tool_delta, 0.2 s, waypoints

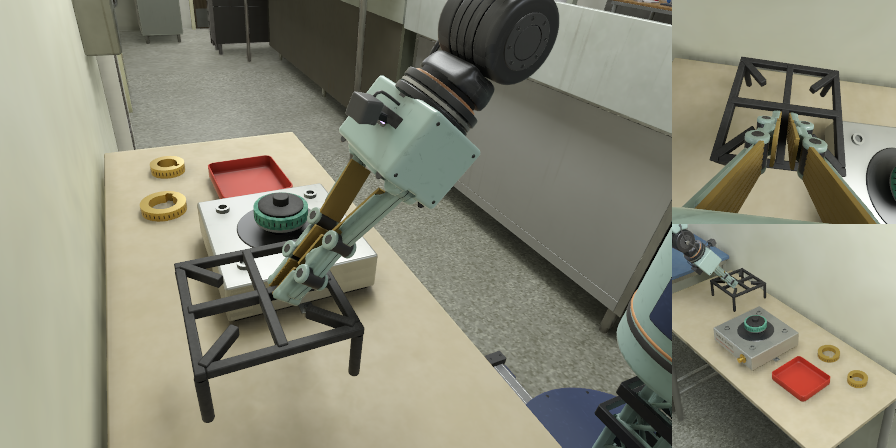R -34 348 405, -58 78 -22, -37 -1 93, 10. Base. Camera 514, 3 55 83, 100 -5 0

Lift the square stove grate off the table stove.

R474471546502501500490 B500501500
